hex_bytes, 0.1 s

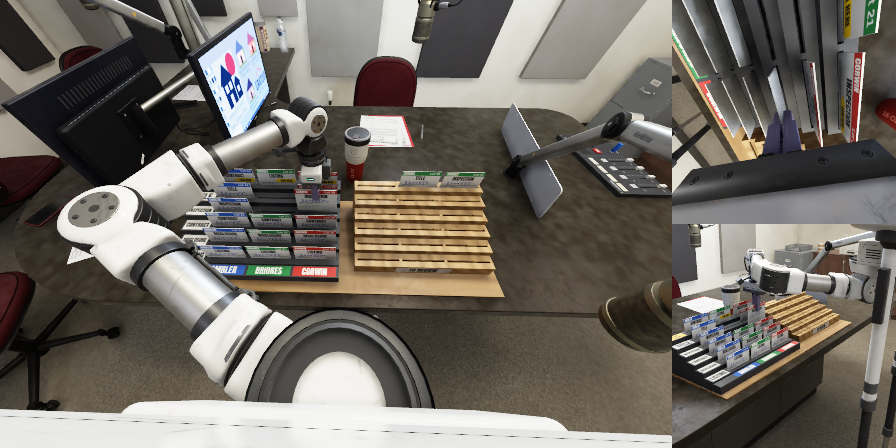R -58 457 457, 0 100 0, 2 0 100, 1. Base. Head 2 52. Camera 633, 0 79 61, 100 0 0

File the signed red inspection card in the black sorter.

80180081F7FF7FE81DFF8800800800800800
